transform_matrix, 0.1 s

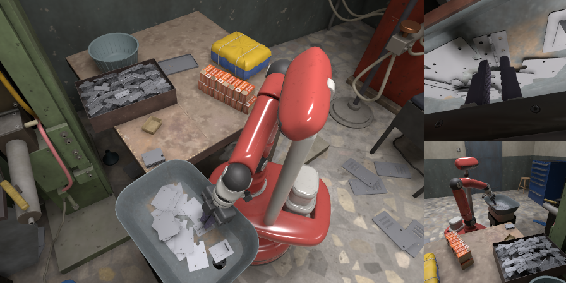R 152 330 90, 30 26 -92, -71 70 -3, 14. Camera 49 668 946, 16 -60 -79, -96 -28 2
matrix: -0.636 -0.710 0.304 0.152 -0.659 0.704 0.264 0.330 -0.401 -0.033 -0.915 0.090; gripper: 0.014

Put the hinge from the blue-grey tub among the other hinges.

matrix: -0.631 -0.711 0.311 0.157 -0.663 0.702 0.261 0.334 -0.404 -0.042 -0.914 0.075
